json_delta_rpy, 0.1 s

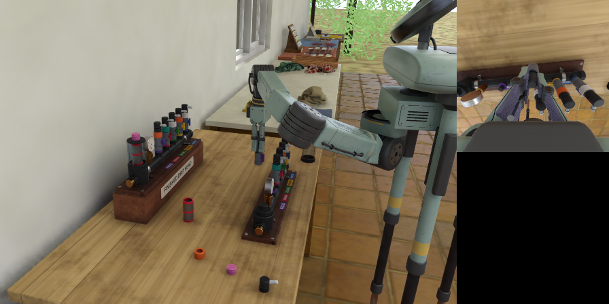R 594 -121 973, 0 0 -100, -26 -97 0, 13. Base. Camera 559 1189 1459, 10 -93 -36, -99 -12 2

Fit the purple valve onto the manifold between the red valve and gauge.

{"arm": {"position": {"x": -2.7, "y": 22.5, "z": 3.6}, "rotation": {"roll": -0.4, "pitch": -0.3, "yaw": 4.1}, "grip": 0.05}}
